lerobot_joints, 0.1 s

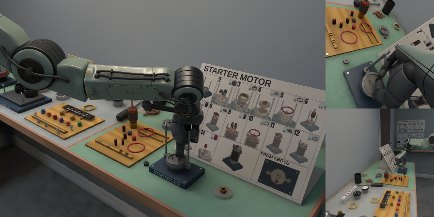R joints -3 46 42 29 -87 -87, 719 122 57, -1 -14 -99, 2 99 -14, 1, tips 22 41 129, 24 68 131, 8 54 76, -13 52 68. Torso joints 745. Base. Camera 764 -689 580, -10 90 -42, 99 11 -1
{"j1.pos": -2.7, "j2.pos": 46.3, "j3.pos": 42.3, "j4.pos": 29.1, "j5.pos": -87.4, "j6.pos": -86.9, "grip.pos": 1, "thumb_x.pos": 21.9, "thumb_y.pos": 40.8, "thumb_z.pos": 128.6, "index_x.pos": 24.4, "index_y.pos": 68.3, "index_z.pos": 130.7, "middle_x.pos": 8.5, "middle_y.pos": 53.8, "middle_z.pos": 76.2, "ring_x.pos": -13.5, "ring_y.pos": 51.5, "ring_z.pos": 67.5, "t1.pos": 744.7, "forward.pos": 0.0, "left.pos": 0.0, "turn_left.pos": 0.0}

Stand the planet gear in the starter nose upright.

{"j1.pos": -2.7, "j2.pos": 46.5, "j3.pos": 41.0, "j4.pos": 29.1, "j5.pos": -86.5, "j6.pos": -87.4, "grip.pos": 0, "thumb_x.pos": 22.4, "thumb_y.pos": 47.5, "thumb_z.pos": 125.6, "index_x.pos": 25.5, "index_y.pos": 62.3, "index_z.pos": 127.6, "middle_x.pos": 8.5, "middle_y.pos": 53.8, "middle_z.pos": 76.1, "ring_x.pos": -13.4, "ring_y.pos": 50.7, "ring_z.pos": 68.1, "t1.pos": 744.7, "forward.pos": 0.1, "left.pos": 0.0, "turn_left.pos": 0.0}
